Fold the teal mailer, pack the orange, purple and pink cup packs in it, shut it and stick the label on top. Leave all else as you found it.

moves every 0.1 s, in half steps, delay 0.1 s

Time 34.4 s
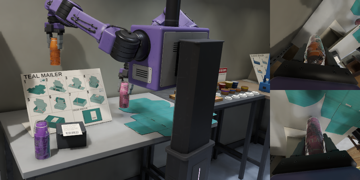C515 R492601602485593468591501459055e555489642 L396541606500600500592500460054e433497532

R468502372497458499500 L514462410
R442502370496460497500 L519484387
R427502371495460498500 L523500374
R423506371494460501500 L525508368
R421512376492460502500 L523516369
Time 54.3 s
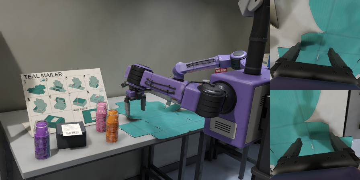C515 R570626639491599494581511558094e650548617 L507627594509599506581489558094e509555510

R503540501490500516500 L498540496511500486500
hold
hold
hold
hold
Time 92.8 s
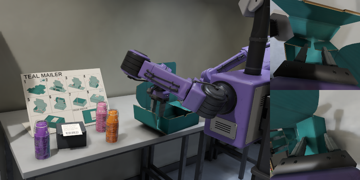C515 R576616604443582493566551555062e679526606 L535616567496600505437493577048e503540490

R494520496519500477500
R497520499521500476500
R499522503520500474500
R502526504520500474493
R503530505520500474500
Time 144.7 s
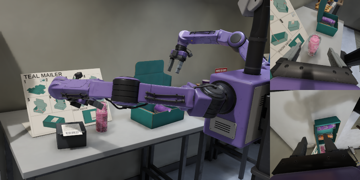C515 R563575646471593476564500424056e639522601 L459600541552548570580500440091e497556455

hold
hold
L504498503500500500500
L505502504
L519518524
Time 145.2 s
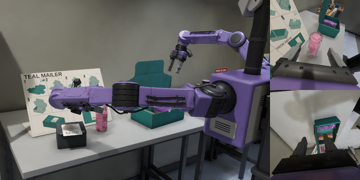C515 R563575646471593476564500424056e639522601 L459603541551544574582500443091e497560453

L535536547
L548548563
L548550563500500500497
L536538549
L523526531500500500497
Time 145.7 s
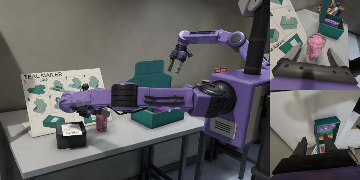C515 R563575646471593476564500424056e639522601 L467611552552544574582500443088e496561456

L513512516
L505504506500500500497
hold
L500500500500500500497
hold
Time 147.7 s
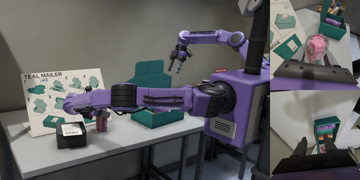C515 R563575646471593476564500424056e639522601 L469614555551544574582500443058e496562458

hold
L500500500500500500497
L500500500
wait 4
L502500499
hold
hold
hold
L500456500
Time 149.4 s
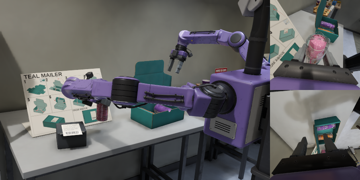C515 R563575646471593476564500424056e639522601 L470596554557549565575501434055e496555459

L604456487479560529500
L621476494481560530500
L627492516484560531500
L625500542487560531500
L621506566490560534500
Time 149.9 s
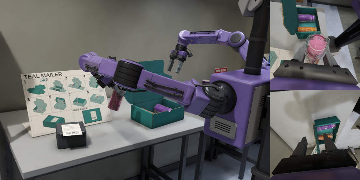C515 R563575646471593476565500424056e639522601 L492586554565571527539501408055e498543466

L620510580494560537500e536448614
L620510585497560547500
L617510584501558560500
L614510583512558577500
L610514583522558587500
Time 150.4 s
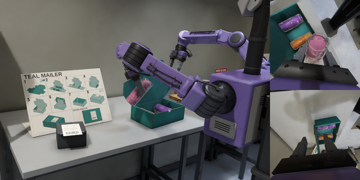C515 R563575646472593476564500424056e639522601 L519588571542591496492500400055e507531490

L598528582532562589500
L587546582539568581500
L566570581544580569500
L549584574545584553500
L530564550532562533500
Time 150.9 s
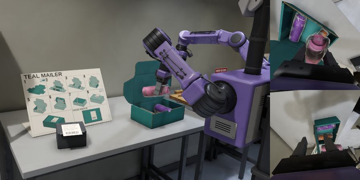C515 R563575646471593476565500424056e639522601 L540596590479597514443500418055e524520506

hold
hold
L500500500
hold
L498506501
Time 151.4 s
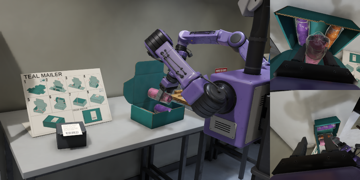C515 R563575646471593476565500424056e639522601 L543604597472590533423500436055e525522509

L494534501
L488566499
L488590499
L492598502
L496588502
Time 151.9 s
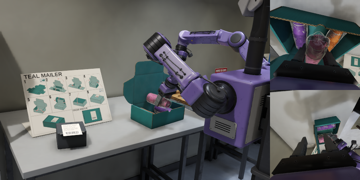C515 R563575646471593476564500424056e639522601 L542614597472590533423500436055e524526512

L501572502
L500548500
L500530500
hold
L500506500500500500512
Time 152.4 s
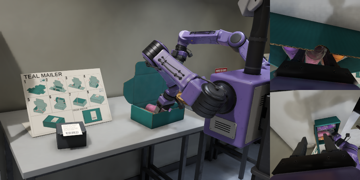C515 R563575646471593476564500424056e639522601 L541629597472590533423500436055e524533517

L500500500
hold
hold
hold
hold
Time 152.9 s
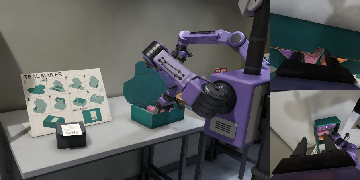C515 R563575646471593476564500424056e639522601 L541630597472590533423500436067e524534517

L503468496
L504436494
L506400490
L509384487500496500497
L503378483500468500500e527436466
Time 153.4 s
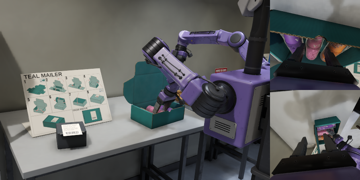C515 R563575646471593476565500424056e639522601 L542621596472590534423500436067e524528514

L491382478497440499500e541438479
L468398467495422496500e533452481
L441416454492420488497e508468471
L415436440487426471500
L400444432483434455497
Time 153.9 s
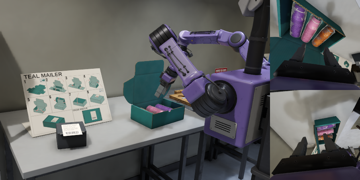C515 R563575646471593476564500424056e639522601 L538596590464591518456500410061e528516507

L394450428486442442500
L394452428490444437500
L394454428494446436500
L397454434500446435500
L395460448506446436500
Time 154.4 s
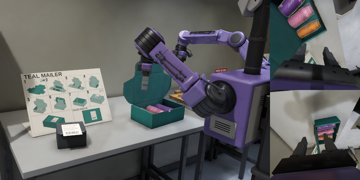C515 R563575646471593476564500424056e639522601 L515584574501600501502501400058e514521490

L394472469511444438497
L394488505516444440500
L401504539522446442500
L423520569528446445500
L449530580531448451500
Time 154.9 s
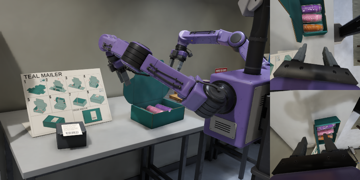C515 R563575646471593476564500424056e639522601 L492578570544587521544500410055e503533483

L472524559523462466500
L488512529
hold
hold
hold
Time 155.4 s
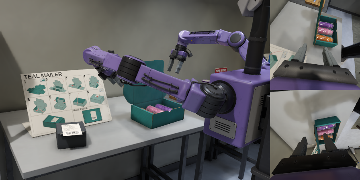C515 R563575646471593476564500424056e639522601 L484582581555571545564499423055e500544485

hold
hold
R491530491 L519522515
R482560482 L538544530
R475582477500502500500 L550562540
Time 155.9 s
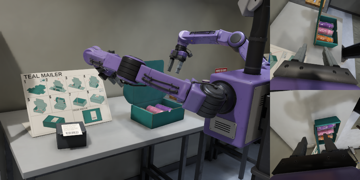C515 R562576646471593476564500424056e638522601 L485583581554571545564499423055e500544485

R474580480 L547562539
R483554484 L533542526
R494524492 L517518511e497514504
Le495516496
R502500499e511510512
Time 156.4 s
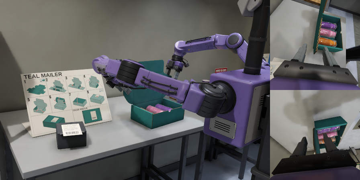C515 R558591642471593476564500423056e636524601 L494594589555571545564499423055e499548488

Re523520524
Re531530534
Re532534535
R500498500e529538535
Re525542532
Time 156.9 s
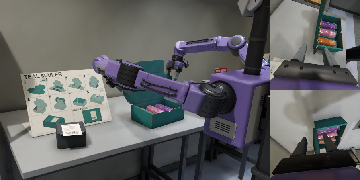C515 R558591642471593476564500423056e641528606 L494594589554571545564499423055e499550487

Re522544529
Re521546528
Re515546526
Re516550523
Re513552520
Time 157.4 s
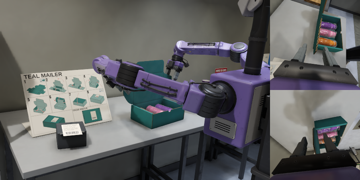C515 R558591642471593476564500423056e646538613 L494594589554571545564499423055e499550487

Re507554519
R499502498500500500460e503550514 L500502500500502500460
R496510497500500500460e498538510 L507508505500502500460
R493518495500500500462 L512514510500500500463
R494516496 L511512508
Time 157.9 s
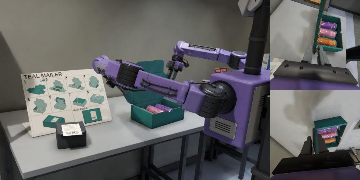C515 R558591642471593476564500423016e648549616 L494594589555571545564500423015e499550488

R497510495500502500500 L505508502500496500500
R502510490500522500500 L509506495500478500500
R507510483500544500500 L513506491498454501500
R508510476500560500500 L520506487498440501500
R508510471497566499500e555484501 L525506487500434500500
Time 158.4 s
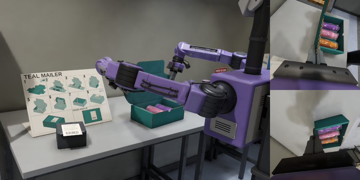C515 R558592640468593481554501416006e652549617 L496595589548571551573500432006e498549482

R504510473497566499500 L525506492500434500500
R500510473497566499500 L526506494498434501500
R497510472499566498500 L528506497497434499500
R497510472496566497500 L529506499497434499500
R495510473496564497500e499468489 L530506501499436498500
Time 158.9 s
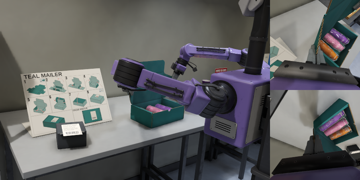C515 R560592634461592499504501400007e663543617 L501595586516571569597501478006e498542466

R494510474498562496500e489468488 L529506503499440498500e543410532
R490510476498562496500 L528506506497440499500e543424545
R487508475498562496500 L527506509497438499500
R484510477499564498500 L526506511499434498500
R484510477499564498500 L525506514501434497500
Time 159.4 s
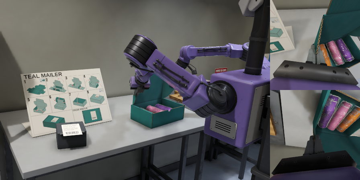C515 R559592629466592518455500411007e660535613 L507595586480571568596501527006e507524472

R484512477502562504500e454456472 L524508512505438502500
R488516477506556508500e461460473 L524510508512442505500
R497520477516540514500e481466476 L522516500520458512500
R508526476523524519500e500472482 L519520493528476519500
R515530477528510524500 L518524486532490524500
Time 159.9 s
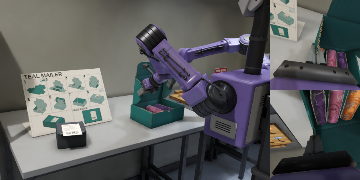C515 R556593623472589537420500440007e653524607 L513596587449565556574500568006e517517489

R518532477528504524500 L517524485532498524500
R518532482530500523500 L515526486532500524500
R518534482530500523500 L515526486532500527500
R516536483531500525500e484508504 L513528486532500527500
R516536483531500525524 L514528488532500527500
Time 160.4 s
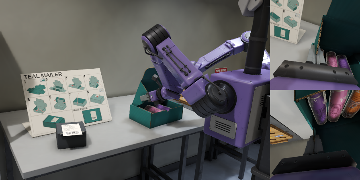C515 R559599619457569558418497442007e654521605 L516602584436537567571497570006e523517501

R512526487523500518500 L510520493525500519500
R505514493 Le531512538
L502504499504500503500
R501500497
R514502484494496492500
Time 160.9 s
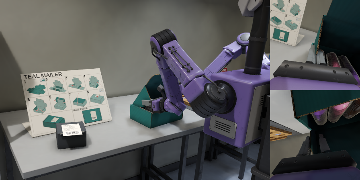C515 R561604616449554567419495442031e651523606 L518606582432518571572495569006e531521513

R533504468485492483500 L500500500
R547506451479490477500
R552506449477488473510
R568500479473482469500
R583486518465474462511e641520504
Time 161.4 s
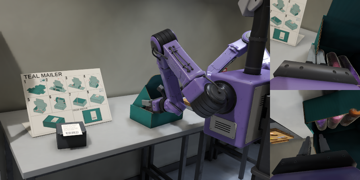C515 R568605609453567558422499438040e657520604 L518606582433518572572495569006e531521513

R577464546459466460500e644534505
R556446552458462457511e598532502
R521422550459462456500e522508500 L500500500
R493404544461462450511e455486500
R472390541465462448500e405468499
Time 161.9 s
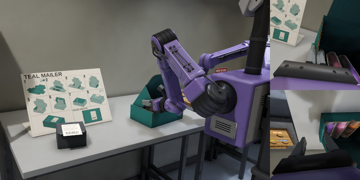C515 R582596617468591526439501420062e680524605 L518606583433518571572495569006e531521513

R464386539469462448505e372464491
R460384536479454459500e375474488
R456384533488444472500e389486485
R452398520495434487500
R443420502499430494500
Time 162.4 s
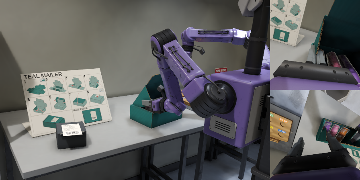C515 R575571626498600501470500405078e657519603 L518606582433518572572495569006e531521513

R428450474499430498500
R414474450500430500500
R407496433500430500500e419518483
R407512428500430500500e422526484
R414534432500430500500e430532486
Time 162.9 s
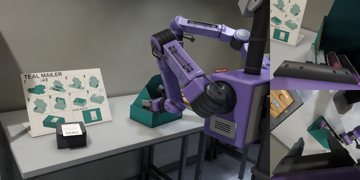C515 R559559619500600500524500403078e638520599 L518606582433518572572495569006e531521513

R423552438501430502500e438536493
R447546458501450502500
R473526478501474502500
R493508495
hold
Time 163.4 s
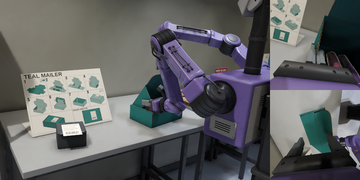C515 R544567607501600500563500423078e626526597 L518606582433518572572495569006e531521513

hold
hold
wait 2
R499500503
hold
hold
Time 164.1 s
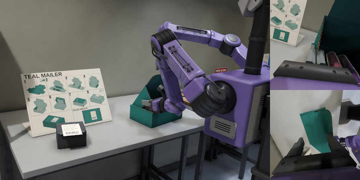C515 R544567608500600500564500423078e626526597 L518606582433518572572495569006e531521513

hold
R506518499500494500500
R513534495498490501500
R518542491
R520538486
R517538485
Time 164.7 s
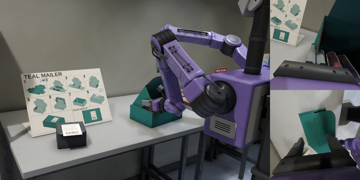C515 R545572607500600500567500426078e629527599 L518606582433517572572495569006e531521514

R513542486
R509546491e511516517
R505548497
R501548502502500499500
R496546506
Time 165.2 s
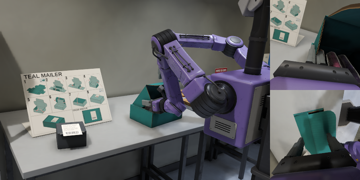C515 R548580604500600499567499426078e632529603 L518606582433517572572495569006e531521514

R495544507
R496540509502500499491
R496534509503500501500
R494530510506500504484
R492524511515500512500
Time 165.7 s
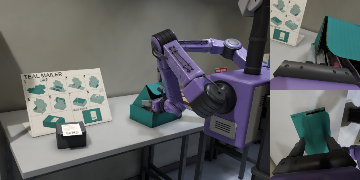C515 R547588605500600500567499426069e631532604 L518606582432517572572495569006e531521514

R491522509521500519490e526504516
R491518509523500522490
R493514508521500519490 L501498502499500498520
R495512507514500513500
R497510504505500506497
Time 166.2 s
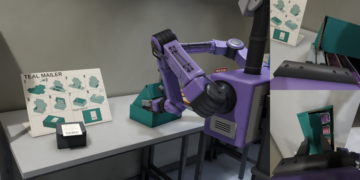C515 R546591607487598514566519427038e636532606 L518606582432517572572495569008e531521514

L500500500
R498508501499500498490 L504500495
L521498476
R500506500499500498508 L536500457
L531500464
